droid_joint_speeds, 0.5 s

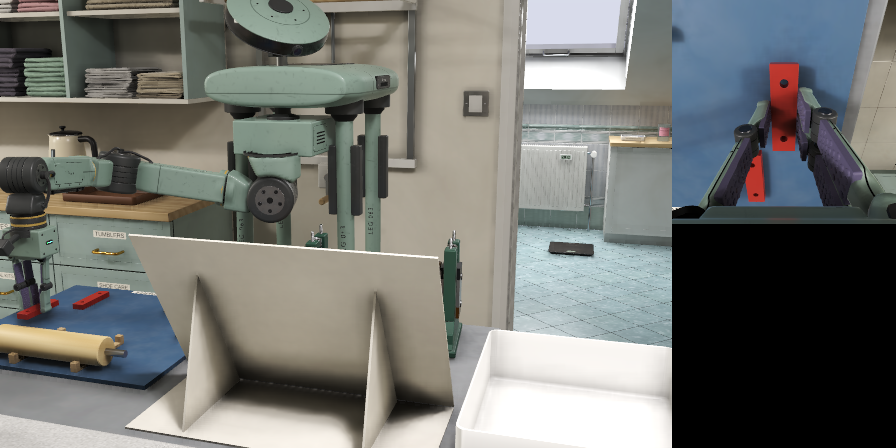R joints 73 99 -83 86 -81 97 12, 718 -276 901, 0 1 -100, 3 -100 -1, 24. Torso joints 616. Base. Camera 1814 731 1358, -92 -33 -22, -34 94 -1

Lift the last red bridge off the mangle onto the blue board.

[0.01, -0.03, -0.03, 0.01, -0.03, -0.03, 0.00, 0.85, 0.000, 0.000, 0.000, 0.000]
